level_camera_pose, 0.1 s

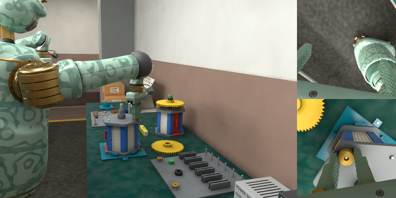R -53 306 1081, 0 100 0, -47 0 -88, 25. L -550 164 1240, -1 100 0, 75 1 -66, 110. Base. Camera 487, 0 20 98, 100 -1 0
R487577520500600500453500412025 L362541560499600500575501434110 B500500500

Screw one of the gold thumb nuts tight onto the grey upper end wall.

R487576520501600500444500417000
